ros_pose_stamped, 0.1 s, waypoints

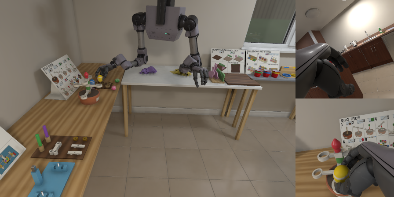R 486 -335 198, 71 4 -71, 11 -99 5, 37, tips 15 19 125, 23 71 126, 5 71 125, -12 42 56, -28 40 51. L 452 422 295, 55 33 -77, -52 -59 -62, 41, tips 15 -19 124, 23 -75 126, 5 -74 125, -11 -40 66, -27 -38 59. Base. Camera 1511 519 733, -81 -34 -48, -41 91 4
right_pose: {position: {x: 0.4858, y: -0.3350, z: 0.1977}, orientation: {x: 0.922, y: 0.063, z: 0.383, w: 0.002}}
right_gripper: {position: 0.0369}
right_thumb: {thumb_x: 0.0146, thumb_y: 0.0189, thumb_z: 0.1246}
right_index: {index_x: 0.0226, index_y: 0.0710, index_z: 0.1256}
right_middle: {middle_x: 0.0050, middle_y: 0.0706, middle_z: 0.1250}
right_ring: {ring_x: -0.0117, ring_y: 0.0425, ring_z: 0.0562}
right_little: {little_x: -0.0277, little_y: 0.0399, little_z: 0.0511}
left_pose: {position: {x: 0.4520, y: 0.4216, z: 0.2952}, orientation: {x: -0.868, y: 0.363, z: -0.202, w: 0.272}}
left_gripper: {position: 0.0406}
left_thumb: {thumb_x: 0.0149, thumb_y: -0.0190, thumb_z: 0.1244}
left_index: {index_x: 0.0230, index_y: -0.0747, index_z: 0.1258}
left_middle: {middle_x: 0.0050, middle_y: -0.0744, middle_z: 0.1252}
left_ring: {ring_x: -0.0113, ring_y: -0.0403, ring_z: 0.0657}
left_little: {little_x: -0.0271, little_y: -0.0377, little_z: 0.0593}
base: {forward: 0.0000, left: 0.0000, turn_left: 0.000}

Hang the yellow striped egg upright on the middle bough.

right_pose: {position: {x: 0.4876, y: -0.3377, z: 0.1959}, orientation: {x: 0.923, y: 0.038, z: 0.384, w: -0.006}}
right_gripper: {position: 0.0225}
right_thumb: {thumb_x: 0.0159, thumb_y: 0.0347, thumb_z: 0.1216}
right_index: {index_x: 0.0217, index_y: 0.0642, index_z: 0.1243}
right_middle: {middle_x: 0.0050, middle_y: 0.0637, middle_z: 0.1224}
right_ring: {ring_x: -0.0115, ring_y: 0.0416, ring_z: 0.0567}
right_little: {little_x: -0.0273, little_y: 0.0391, little_z: 0.0510}
left_pose: {position: {x: 0.4528, y: 0.4211, z: 0.2957}, orientation: {x: -0.867, y: 0.369, z: -0.201, w: 0.268}}
left_gripper: {position: 0.0414}
left_thumb: {thumb_x: 0.0148, thumb_y: -0.0191, thumb_z: 0.1244}
left_index: {index_x: 0.0231, index_y: -0.0755, index_z: 0.1259}
left_middle: {middle_x: 0.0050, middle_y: -0.0750, middle_z: 0.1252}
left_ring: {ring_x: -0.0115, ring_y: -0.0403, ring_z: 0.0658}
left_little: {little_x: -0.0272, little_y: -0.0380, little_z: 0.0592}
base: {forward: -0.0001, left: -0.0001, turn_left: 0.000}
